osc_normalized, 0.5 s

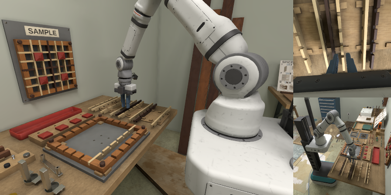R 527 -216 59, 0 0 -100, -99 14 0, 19. Base. Camera 163 481 361, 31 -90 -31, -94 -33 1

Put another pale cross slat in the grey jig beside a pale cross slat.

[-0.049, -0.346, -0.185, 0.000, 0.000, 0.000, 0.65, 0.000, 0.000, 0.000]
